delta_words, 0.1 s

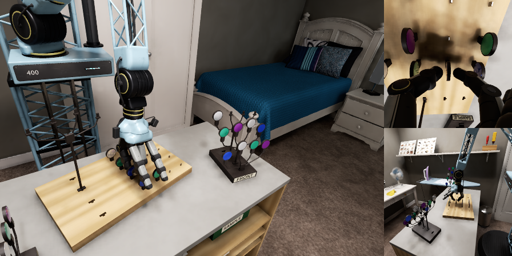R -156 496 562, -4 99 -16, 75 -8 -66, 18, tips 0 -22 176, 30 124 157, 0 20 178, -30 124 158. Base. Camera 573, 5 51 86, 100 -9 0

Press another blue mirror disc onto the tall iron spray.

R right 0 close 9t500505500i500500500m500495500r500502499 B500500500
